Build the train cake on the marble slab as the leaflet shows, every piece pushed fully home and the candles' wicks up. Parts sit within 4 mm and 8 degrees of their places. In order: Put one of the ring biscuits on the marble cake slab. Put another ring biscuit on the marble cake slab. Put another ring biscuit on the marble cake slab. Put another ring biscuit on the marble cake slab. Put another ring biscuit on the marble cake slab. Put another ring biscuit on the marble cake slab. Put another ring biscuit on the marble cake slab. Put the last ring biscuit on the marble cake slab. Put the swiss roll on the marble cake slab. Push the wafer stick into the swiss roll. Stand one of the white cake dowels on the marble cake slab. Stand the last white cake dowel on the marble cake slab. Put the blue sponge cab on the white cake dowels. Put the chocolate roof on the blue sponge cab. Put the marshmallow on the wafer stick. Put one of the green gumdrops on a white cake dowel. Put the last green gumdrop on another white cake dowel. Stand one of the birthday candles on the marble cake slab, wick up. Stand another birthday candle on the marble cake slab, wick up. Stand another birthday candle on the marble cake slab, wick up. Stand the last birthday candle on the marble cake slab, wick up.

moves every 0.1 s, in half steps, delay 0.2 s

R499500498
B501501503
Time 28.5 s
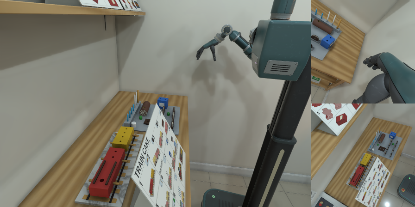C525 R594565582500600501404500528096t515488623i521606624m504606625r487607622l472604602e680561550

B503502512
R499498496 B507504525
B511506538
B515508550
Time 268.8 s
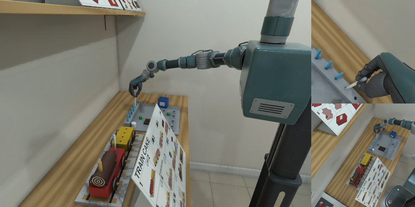C525 R472615534493600499401493488000t515538624i524551626m507554626r490541562l479539556e575549513

R521464444502496499500
R527474419500494500500
R530478402500494500500
R531484392500494500500
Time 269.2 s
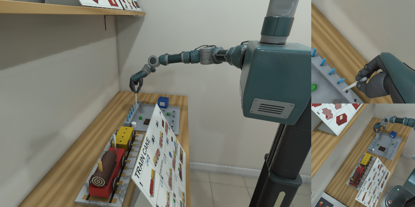C525 R475607527493600500401493486000t515538624i524551626m507554626r490541562l479539556e582545516

R529486389500494500500
R525492387500494500500
R522492389499494498500
R518492387499494498500e496492500
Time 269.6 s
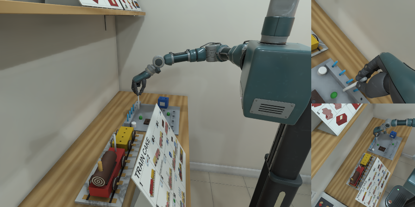C525 R481604505492600500402493482000t515538624i524551626m507554626r490541562l479539556e588542518

R515492386499494498500
R510492385498494501500
R506494387498494501500
R502494387500492500500
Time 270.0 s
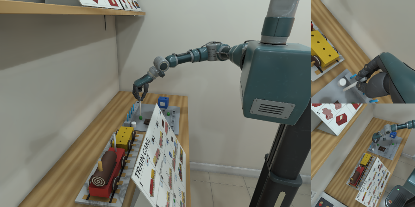C525 R484603483493600499403493478000t515538624i524551626m507554626r490541562l479539556e586542517

R496494386
R489494386500494500500e437510479
R485494386500494500500
R481494389500492500500
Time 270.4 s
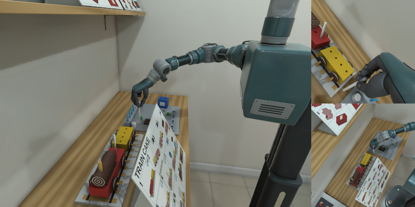C525 R483601460492600499404492475000t515538624i524551626m507554626r490541562l479539556e576545514

R477496389500494500500
R469498392500494500500
R463498393500494500500e418512446
R459502395500494500500e418508438
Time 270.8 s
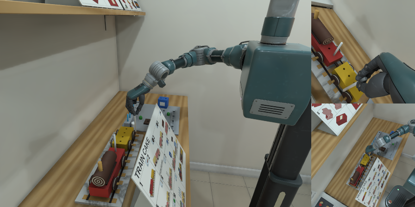C525 R478601438492600498405492470000t515538624i524551626m507554626r490541562l479539556e559548506

R456502398500494500500e422508433
R452506402500494500500e428514427
R449508409498494501500e433510424
R456512424
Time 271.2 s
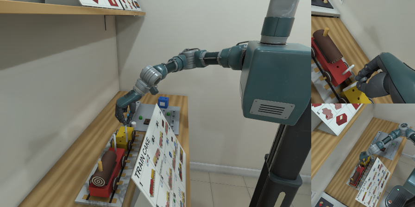C525 R470601417493600498406493466000t515538624i524551626m507554626r490541562l479539556e543550492

R466512443499496503500
R482512469501498502500
R495510489
hold
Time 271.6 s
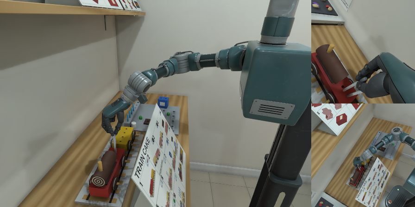C525 R461604403493600497407493463000t515538624i524551626m507554626r490541562l479539556e535552481

R503504498
hold
hold
hold
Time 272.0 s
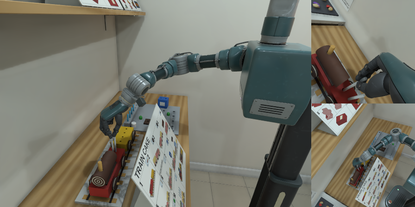C525 R461605403493600497407492463000t515538624i524551626m507554626r490541562l479539556e535552481

hold
Rt501505499i499498499m499498499
hold
hold
R502500499
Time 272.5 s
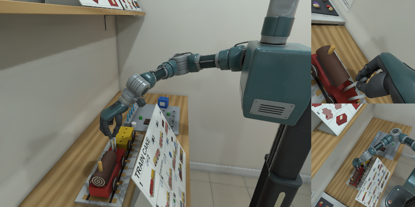C525 R461605403493600497407492463000t515539624i524551626m506554626r490541562l479539556e535552481

hold
hold
hold
R501502497501500502500
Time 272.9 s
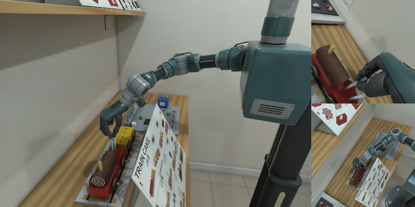C525 R461605403493600497407492463000t516539625i524551625m506554626r490541562l479539556e535552481

R501506497502500503500
R502508496502500503500
R503508498
R502506499
R502506499
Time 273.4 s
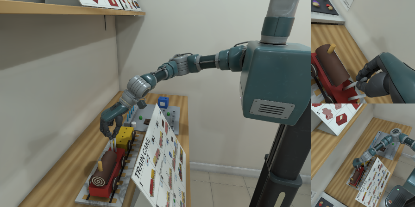C525 R461607403491600498407491463000t516539625i524551625m506554626r490541562l479539556e536553481

hold
hold
hold
hold
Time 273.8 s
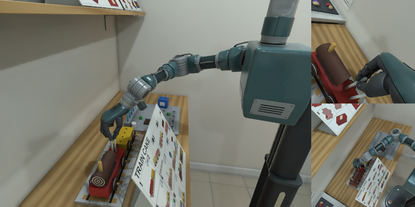C525 R461607403491600498407491463000t516539625i524551625m506554626r490541562l479539556e536554481

hold
hold
hold
R501506497
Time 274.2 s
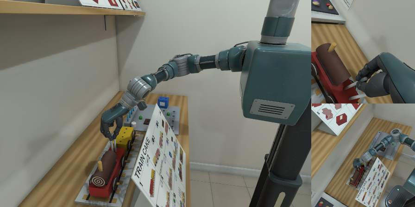C525 R461607403491600498407491463000t516539625i524551625m506554626r490541562l479539556e536554481

R501512497
R501520497
R502524496
R502526496
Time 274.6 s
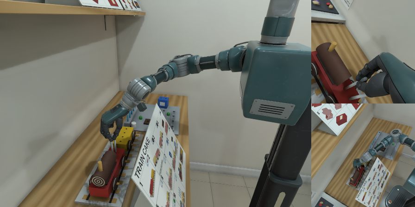C525 R461610403491600498407491463000t516539625i524551625m506554626r490541562l479539556e536555481

R501524497
R502520499
R502516499
R502508499
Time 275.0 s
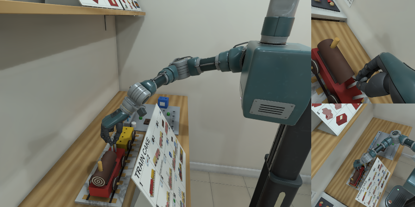C525 R461615403491600498407491463000t516539625i524551625m506554626r490541562l479539556e536558480

hold
hold
Rt500502499i500499500
Rt500499499i500503500m500502499r500499502l500500501
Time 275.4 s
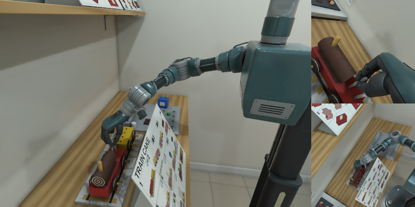C525 R461616403491600498407491463000t516539624i524551625m506554626r490541562l479539556e537559480

Rt499495500i501508500m500506500r500500502l500500502
Rt499494500i501508500m500507500l500499502
Ri500508500m501506501r500500502l500500502
Ri499504500m500503500
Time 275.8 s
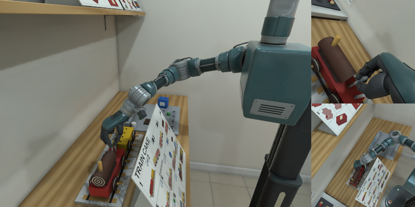C525 R461616403491600498407491463008t515535624i525558625m506559625r490541564l479539558e537559480

hold
Rm500499500r500500501
Ri500499500
hold
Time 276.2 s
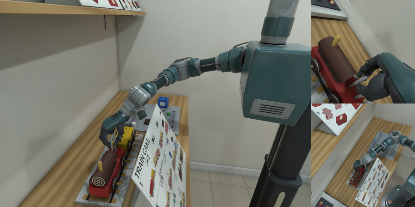C525 R461616403491600498407491463014t515533624i524561625m506561625r490541565l478539559e537559480

hold
hold
R501478497
R502458499t500497500i500503500m500503500e492468505
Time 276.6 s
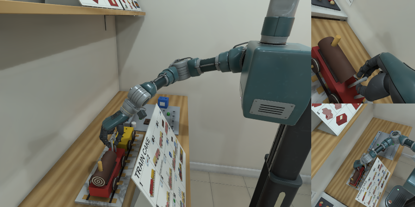C525 R461616403491600498407491463013t515533624i524560625m506561626r490541566l478539559e537559480

R505450508503498501500t500492500i500509500m500509500e498464515
R511462521503496501500t500487500i500514500m500514500
R521476544504492500500t500483500i500516500m500516500
R527490565506488501500t500482500i500517500m500517500
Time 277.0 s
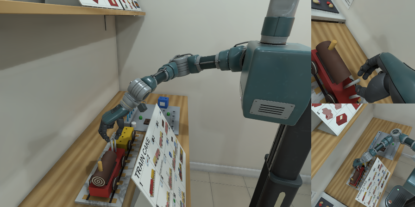C525 R462608405491600499408491462029t515525624i524569625m506569626r490541566l478539559e537553483

R535502582508486502500
R540508593509484504500e559478567
R542510599509482504500
R543512601509482504500
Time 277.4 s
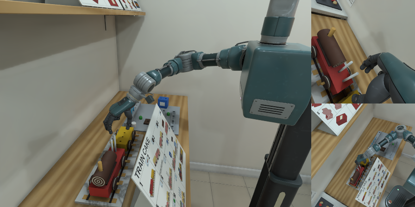C525 R468607422489599503412492453063t514508624i524586626m506586626r490541566l478539559e547550495

R543516598509482504500
R543516598509482504500
R542514599509484504500
R542514599509484504500e572474539
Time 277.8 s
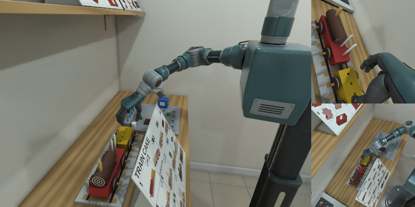C525 R476610443485599508419493442064t515508624i524586625m506586626r490541566l478539559e562546507

R542514599509482504500e572472535
R542514599510482505500e570478529
R542516599509484506500e573484525
R542516599509484506500
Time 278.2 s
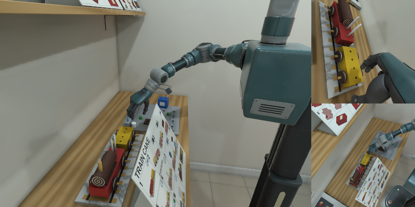C525 R485613464481597513427495432064t515508624i524586625m506586626r490541566l478539559e577541515

R543516601508482505500
R542516599508482505500
R542514599509482506500
R542516599509482506500
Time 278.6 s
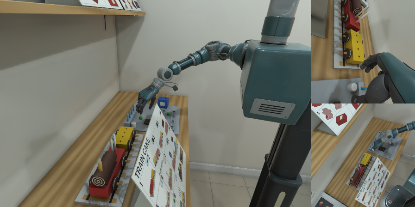C525 R493616485476596515436496424064t515508624i524586625m506586626r490541566l478539559e591541518

R543514601509482506500
R542516599507482507500
R542514599508482509500
R543514601508482509500e523504499
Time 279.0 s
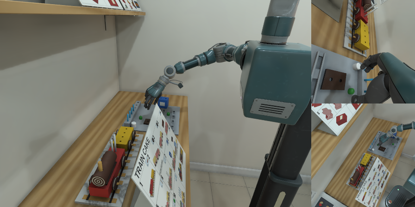C525 R501620506469594517445497416064t515508624i524586625m506586626r490541566l478539559e602543519

R543512601507482507500
R541512602507484507500
R542514599507484507500
R542514599505484508500
